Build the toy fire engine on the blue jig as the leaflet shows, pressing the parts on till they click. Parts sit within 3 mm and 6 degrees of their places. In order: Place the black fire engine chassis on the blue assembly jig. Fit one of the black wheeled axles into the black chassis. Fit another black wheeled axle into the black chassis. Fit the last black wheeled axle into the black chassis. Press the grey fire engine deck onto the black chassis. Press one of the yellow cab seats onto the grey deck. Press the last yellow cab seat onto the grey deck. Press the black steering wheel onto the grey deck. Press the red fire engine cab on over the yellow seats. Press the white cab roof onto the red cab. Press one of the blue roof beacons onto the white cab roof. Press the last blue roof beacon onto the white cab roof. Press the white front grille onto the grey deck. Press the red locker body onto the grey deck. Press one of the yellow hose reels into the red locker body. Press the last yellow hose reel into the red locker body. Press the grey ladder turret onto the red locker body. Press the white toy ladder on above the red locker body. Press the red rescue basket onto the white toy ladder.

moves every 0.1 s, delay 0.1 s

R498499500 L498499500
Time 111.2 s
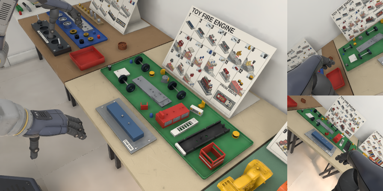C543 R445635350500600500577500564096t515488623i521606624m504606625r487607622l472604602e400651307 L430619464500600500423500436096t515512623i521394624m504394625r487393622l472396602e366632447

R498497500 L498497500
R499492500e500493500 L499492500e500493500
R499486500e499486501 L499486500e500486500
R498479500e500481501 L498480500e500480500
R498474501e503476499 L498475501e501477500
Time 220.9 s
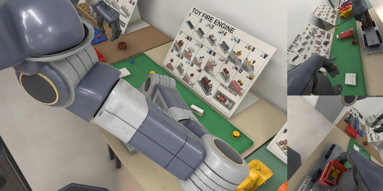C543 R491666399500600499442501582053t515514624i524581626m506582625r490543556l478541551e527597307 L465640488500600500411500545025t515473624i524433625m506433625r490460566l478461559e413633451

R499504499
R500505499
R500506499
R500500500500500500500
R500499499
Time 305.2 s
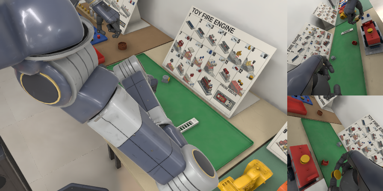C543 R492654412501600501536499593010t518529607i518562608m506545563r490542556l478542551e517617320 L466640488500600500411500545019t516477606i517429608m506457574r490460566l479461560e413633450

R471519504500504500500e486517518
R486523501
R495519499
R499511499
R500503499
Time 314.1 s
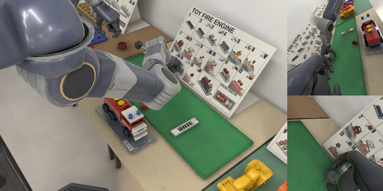C543 R526680474500600500557500582037t515521625i523572626m506573626r490540566l479539559e508610375 L466640488500600500411500545019t516477606i517429608m506457574r490460566l479461560e413633450

Rt500507499i500496499m500496499r500500499l500501499
Rt500502500i500499500m500497500r500499500l500501500
Rt500504500i500498500m500498500r500500499
Rt499500500i500499500m500498500r500500501
Rt500504500i500495500m500495500
Rl501499500
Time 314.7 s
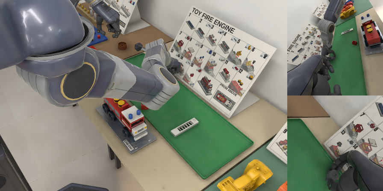C543 R526682473500600500557500582026t515527624i523567625m506568625r490540566l478540559e508611375 L466640488500600500411500545019t516477606i517429608m506457574r490460566l479461560e413633450

Ri500496500m500496500
Rt500504499i500499499m500499499r500500499
Rt501512497i499496499m500496498r500500497l500500498
Rt502519494i499492498m500492497l500500497
Rt502519494i499491498m500491497r500500497l501500497
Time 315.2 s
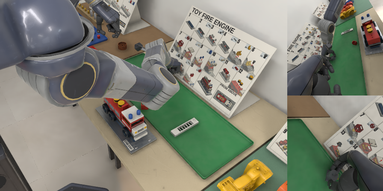C543 R526682473500600500557500582022t515529624i524565625m506566625r490540565l479539558e508611375 L466640488500600500411500545019t516477606i517429608m506457574r490460566l479461560e413633450

Rt501519494i499489497m499490497r500500497l501501497
Rm499490496r500500497
Rr500500497l500500498
Rr500500497l500500498
R500498499
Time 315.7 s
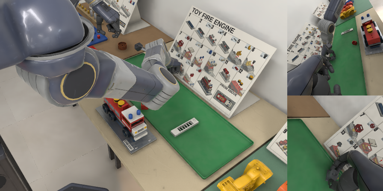C543 R526682473500600500557500582020t515529624i524564625m506565625r491540560l479539554e508611375 L466640488500600500411500545019t516477606i517429608m506457574r490460566l479461560e413633450

R499490498r500501497l500501498
R497481496500497500500e510495494
R491480492500489500500
R485484486500480500500r499501499l500501499
R480487481500474501500
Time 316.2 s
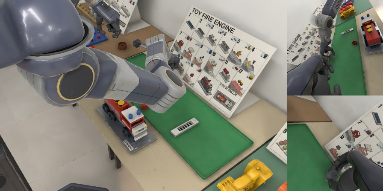C543 R522674471501600500543500590020t515529624i524564625m506565625r490541557l479541552e513611369 L466640488500600499411500545019t516477606i517429608m506457574r490460566l479461560e413633450

R478488479500470501500
R477489479500468500500r500501499l500501499e513499478
R476489479500468500500
R476489479500468500500
R475489479500468501500
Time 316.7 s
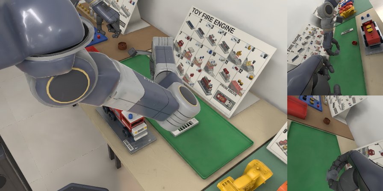C543 R510668460501600500487500599020t515529624i524564625m506565625r490542556l478542551e519611357 L466640488500600499411500545019t516477606i517429608m506457574r490460566l479461560e413633450

R476489479500468501500
R476489479500467500500
R476489479499467500500
R476489479499468501500e505492505
R476489479500468501500
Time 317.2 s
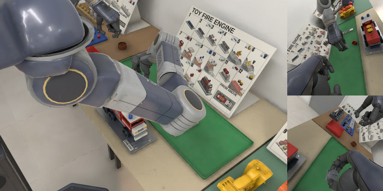C543 R497663449501600500432500574020t515529624i524564625m506565625r490542556l478542551e521610355 L466640488500600500411500545019t516477606i517429608m506457574r490460566l479461560e413633450

R476489479500468500500
R475489479499468500500
R476489479499468501500
R476489480500468501500e501490515
R476489480500468500500e501488517
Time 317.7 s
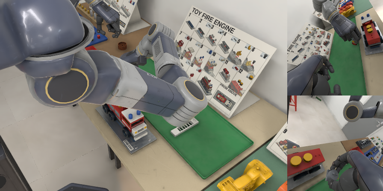C543 R484657438500600501402500522020t515529624i524564625m506565625r490542556l478542551e522606360 L466640488500600500411500545019t516477606i517429608m506457574r490460566l479461560e413633450

R476490479499468500500
R477490480499470500500
R480493482500474500500
R484497485500478500500
R490506490499486500500
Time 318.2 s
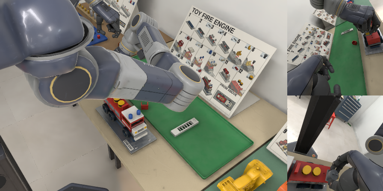C543 R473653428500600501405500469020t515529624i524564625m506565625r490542556l478542551e520603367 L465640488500600500411500545019t516477606i517429608m506457574r490460566l479461560e413633450

R496512495
R499510498500499500500
hold
hold
hold
R500500499499500501500e501496503
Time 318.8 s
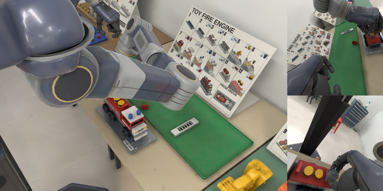C543 R472657427500600500406500465020t515529624i524564625m506565625r490542556l478542551e519604368 L466640488500600500411500545019t516477606i517429608m506457574r490460566l479461560e413633450

R500500500497499501500
R501502500497498501500t502519494i498489496m500491497r500501500
R500504499
R500504498
R500504498
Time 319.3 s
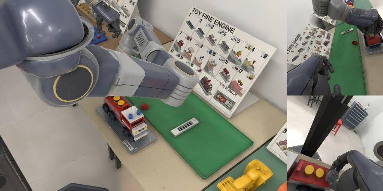C543 R472658427499600497407498463020t515529624i524564625m506565625r490543556l478542551e518603370 L466640488500600500411500545019t516477606i517429608m506457574r490460566l479461560e413633450

R500504499
R499504499
R499503499
R500503498
R500504498
